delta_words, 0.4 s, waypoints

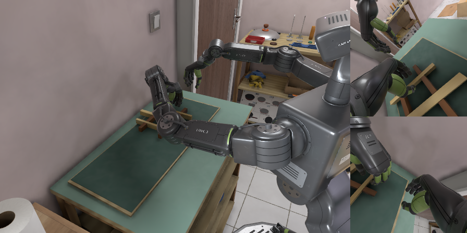R 79 585 1154, 0 100 -2, -82 1 57, 30, tips 16 25 124, 21 70 125, 4 70 125, -12 70 122, -27 72 110. L -9 643 1050, 0 100 1, -64 1 -77, 29, tips 15 -25 125, 21 -69 126, 4 -69 125, -13 -70 121, -28 -72 109. Base. Camera 703, -1 56 83, 100 1 0

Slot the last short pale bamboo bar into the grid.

R right 0t500500500i500501500m500500500r500500500l500500500 L right 32 up 70 near 70 tipaway 0t500501500i500500500m500500500r500500500l500500500 B500500500
